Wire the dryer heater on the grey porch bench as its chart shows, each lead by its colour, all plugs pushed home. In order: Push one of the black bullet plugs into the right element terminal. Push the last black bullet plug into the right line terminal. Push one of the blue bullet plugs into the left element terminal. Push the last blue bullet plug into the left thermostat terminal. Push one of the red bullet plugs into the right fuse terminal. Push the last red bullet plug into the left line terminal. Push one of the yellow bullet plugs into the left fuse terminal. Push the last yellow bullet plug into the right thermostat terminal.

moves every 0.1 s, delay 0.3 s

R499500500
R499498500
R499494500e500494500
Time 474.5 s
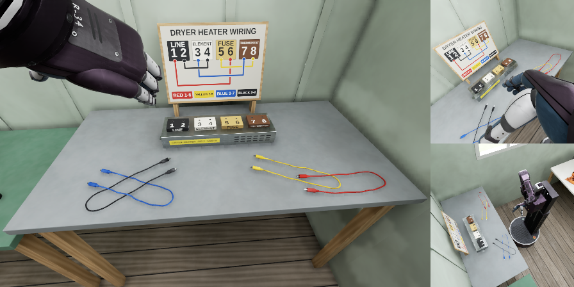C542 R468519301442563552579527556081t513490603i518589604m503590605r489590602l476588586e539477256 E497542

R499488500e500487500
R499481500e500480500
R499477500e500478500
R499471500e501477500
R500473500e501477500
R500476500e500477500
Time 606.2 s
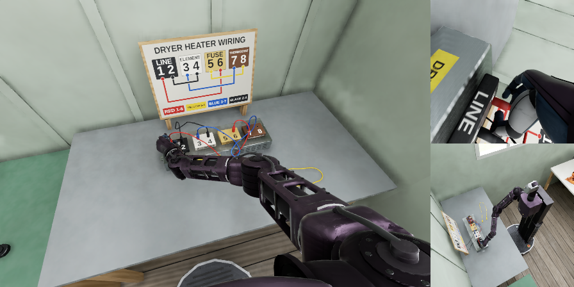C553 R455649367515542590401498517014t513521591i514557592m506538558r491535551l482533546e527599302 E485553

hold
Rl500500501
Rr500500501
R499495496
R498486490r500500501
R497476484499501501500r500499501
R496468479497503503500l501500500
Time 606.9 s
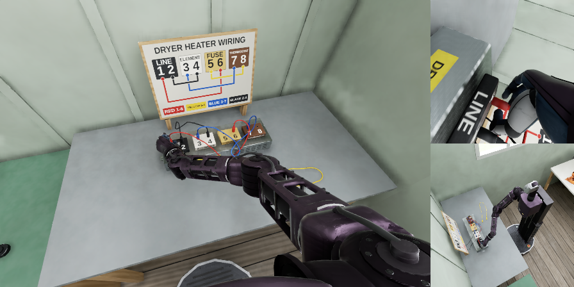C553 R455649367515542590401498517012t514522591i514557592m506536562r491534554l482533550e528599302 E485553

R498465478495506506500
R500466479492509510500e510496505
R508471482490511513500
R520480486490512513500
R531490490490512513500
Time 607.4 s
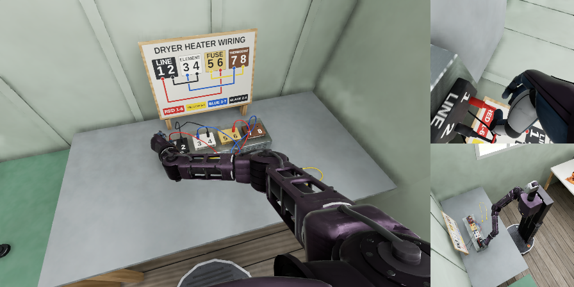C553 R454636359516547586403493522012t514522591i514557592m506536562r491534556l482533550e534597305 E485553

R536498493490512513500
R537502496490512514500
R537505497490511514500
R537506498490511513500e533502490
R537507498490511513500e532500490
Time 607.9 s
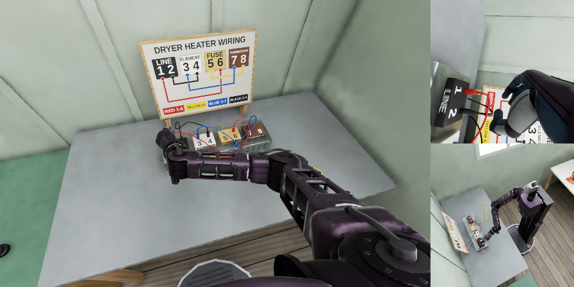C553 R466629353519566573412478543012t514522591i514557592m506536562r491534556l482533550e547599303 E485553

R537507498490512513500e531499489
R536506498490512513500
R537506498490512513500
R537507498489511513500
R538507498489511513500
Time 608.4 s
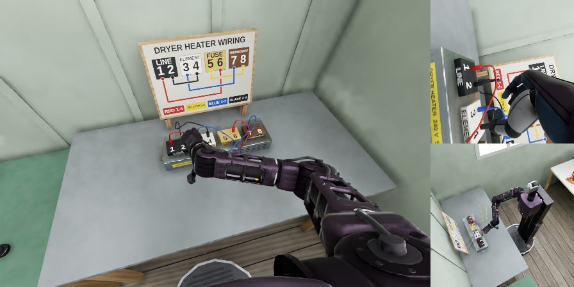C553 R485633352515582556429469563012t514522591i514557592m506536562r491534556l482533550e563600297 E485553

R537506498490511513500
R537506498490512513500
R537507498490512513500e530487486
R538507498490511514500
R538508498490511514500
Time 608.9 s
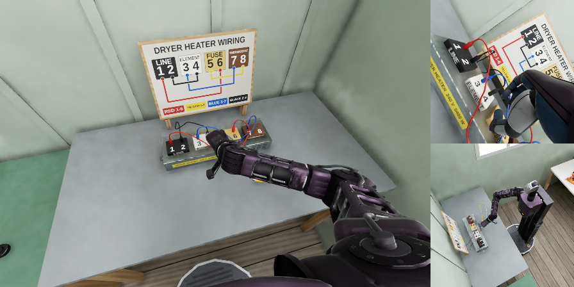C553 R503637351504592538450469581012t514522591i514557592m506536562r491534556l482533550e578597290 E485553

R537509498489511513500
R537511498489512513500
R536513499490511513500
R535517499490511513500
R532520498490511513500
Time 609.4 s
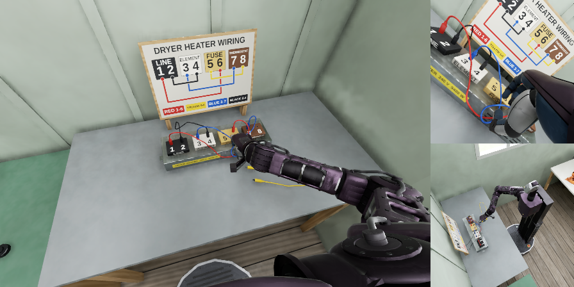C553 R521641350488597521473476593012t514522591i514557592m506536562r491534556l482533550e591590283 E485553

R530524498490512513500
R528526498490512513500
R526528499490511513500
R522526499492509511500
R517522499495505506500
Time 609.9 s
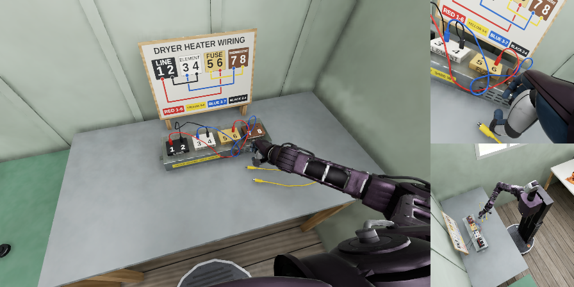C553 R537651349469595509496490599012t514522591i514557592m506536562r491534556l482533550e596587278 E485553

R511515498498502502500
R505507499
hold
hold
R490508500500501500500
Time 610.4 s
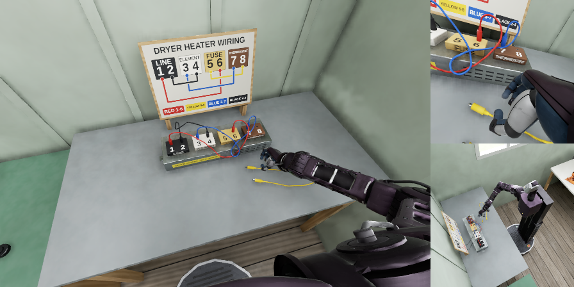C553 R546661349457590503507500600012t514522591i514557592m506536562r491534556l482533550e596588277 E485553

R480517501
R476522501499502499500
R480520502
R488518501
R494514500
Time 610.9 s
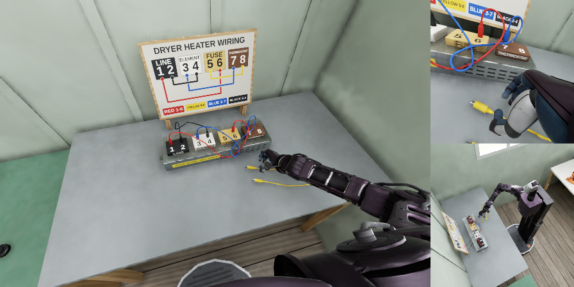C553 R541666349457590503508500600012t514522591i514557592m506536562r491534556l482533550e591594277 E485553

R498508499
R499503499
hold
Rt500505500i500495500
hold
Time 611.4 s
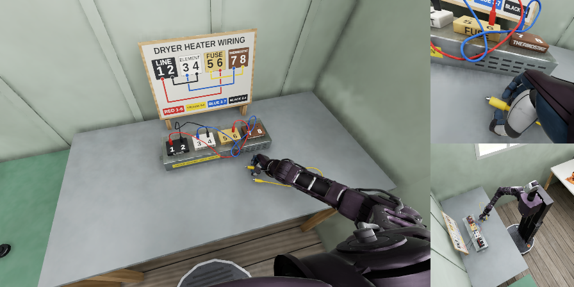C553 R537673349458591503509501600012t514522591i514557592m506536562r491534556l482533550e587599277 E485553

Ri501495500
Ri501495500
Rt500501500i500495500
Rt500498500i500499500
Rt500500498i500498498r500500499
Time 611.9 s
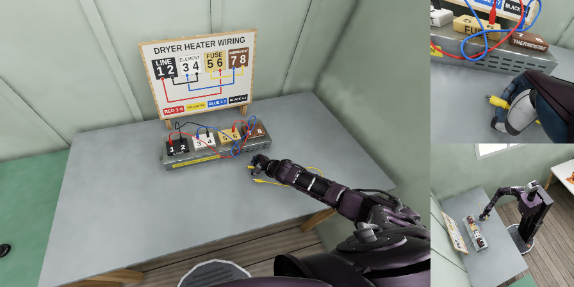C553 R537673349458591503509501600004t514527591i515551592m506536562r491534556l482533550e587599277 E485553

Rt501504497i501496497m500500498r500500498l500500498
Rt501506497i501495497m500500497r500500497
Rl501500498
Rt501506498i501494498m500500497r500500498l501500498
Rr500500498
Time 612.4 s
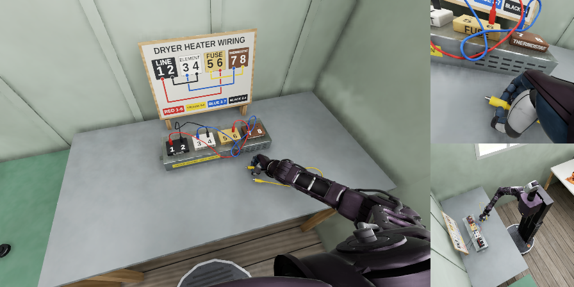C553 R537673349458591503509501600003t514527589i515548591m506536560r491534554l482533548e587599277 E485553

Rm500500497r500500498l500500498
Rt501507498i501494497r500500498l500500498
R498494500502498499500
R496484501504496496500m500500498r500501498l500501498e507493502
R494477502507493492500
R493475502510490489500
